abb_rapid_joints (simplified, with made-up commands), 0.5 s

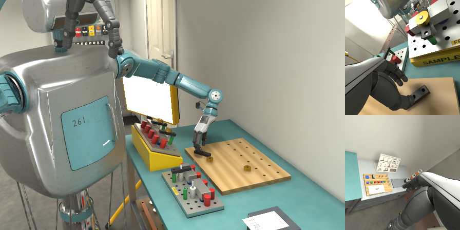R joints 126 40 -61 77 81 -115 34, 453 -280 661, 0 0 -100, 100 0 0, 96, tips 15 -12 123, 21 106 124, 4 106 125. L joints -26 70 10 75 113 -81 -117, 235 527 69, 1 -1 -100, -5 100 -1, 34, tips 15 -22 124, 24 -71 126, 6 -71 125. Torso joints 441. Base. Camera 896 -704 767, -51 78 -37, 84 54 -2
T_ROB_R: MoveAbsJ [125.9,39.9,-61.1,76.7,80.5,-115.0,34.1], v10, fine, tool0;
T_ROB_R: g_MoveTo 96.0;
T_ROB_R: Set_thumb [15.0,-12.0,123.1];
T_ROB_R: Set_index [21.2,105.6,124.3];
T_ROB_R: Set_middle [4.0,106.3,125.3];
T_ROB_L: MoveAbsJ [-25.8,69.7,9.8,75.2,113.1,-80.6,-116.7], v10, fine, tool0;
T_ROB_L: g_MoveTo 34.1;
T_ROB_L: Set_thumb [15.3,-22.1,124.2];
T_ROB_L: Set_index [23.7,-71.1,125.8];
T_ROB_L: Set_middle [6.0,-71.3,125.4];
Set_torso [440.9];
Set_base [0.0,0.0,0.0];

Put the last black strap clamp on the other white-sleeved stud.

T_ROB_L: MoveAbsJ [-18.6,68.5,3.1,70.7,110.9,-82.2,-120.1], v60, fine, tool0;
T_ROB_L: Set_thumb [14.6,-22.0,124.2];
T_ROB_L: Set_index [23.7,-71.2,125.7];
T_ROB_L: Set_middle [6.0,-71.6,125.3];
Set_base [0.1,0.0,0.0];
